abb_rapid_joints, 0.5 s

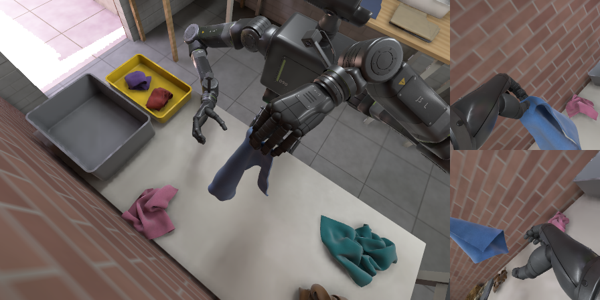R joints 3 63 -28 137 144 21 -2, 405 -133 208, 35 93 3, 94 -35 0, 74, tips 15 2 125, 21 91 125, 4 91 125, -12 92 121, -27 93 108. L joints 130 34 -79 99 76 -72 52, 503 49 520, 44 -16 -88, -83 32 -47, 0, tips 15 -44 122, 16 -60 126, 4 -58 126, -13 -52 122, -27 -52 109. Torso joints 265. Base. Camera 721 93 892, -38 -20 -90, -59 80 7
T_ROB_R: MoveAbsJ [3.4,62.9,-28.3,137.3,144.0,21.0,-2.1], vmax, fine, tool0;
T_ROB_R: g_MoveTo 73.7;
T_ROB_R: Set_thumb [15.1,2.5,124.9];
T_ROB_R: Set_index [21.1,91.1,124.9];
T_ROB_R: Set_middle [3.9,91.3,125.4];
T_ROB_R: Set_ring [-12.2,91.8,121.4];
T_ROB_R: Set_little [-27.4,93.2,107.7];
T_ROB_L: MoveAbsJ [129.5,33.9,-78.8,98.8,76.0,-72.2,52.0], vmax, fine, tool0;
T_ROB_L: g_MoveTo 0.4;
T_ROB_L: Set_thumb [14.5,-43.7,121.6];
T_ROB_L: Set_index [15.9,-60.5,126.2];
T_ROB_L: Set_middle [4.3,-57.7,125.9];
T_ROB_L: Set_ring [-13.3,-52.4,122.0];
T_ROB_L: Set_little [-27.2,-52.2,109.3];
Set_torso [265.1];
Set_base [0.0,0.0,0.0];

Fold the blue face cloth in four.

T_ROB_R: MoveAbsJ [-2.3,49.2,-29.0,138.1,132.9,27.8,-3.7], vmax, fine, tool0;
T_ROB_R: g_MoveTo 67.3;
T_ROB_R: Set_thumb [15.1,4.5,124.9];
T_ROB_R: Set_index [21.1,87.5,125.9];
T_ROB_R: Set_middle [3.9,89.8,125.4];
T_ROB_R: Set_ring [-12.2,91.2,121.5];
T_ROB_R: Set_little [-27.5,92.4,107.7];
T_ROB_L: MoveAbsJ [133.8,27.8,-80.3,93.9,70.0,-77.6,59.4], vmax, fine, tool0;
T_ROB_L: g_MoveTo 0.0;
T_ROB_L: Set_thumb [19.2,-69.8,107.8];
T_ROB_L: Set_index [19.8,-36.4,116.5];
T_ROB_L: Set_middle [4.8,-46.8,120.6];
T_ROB_L: Set_ring [-12.7,-51.4,121.6];
T_ROB_L: Set_little [-27.3,-52.1,109.3];
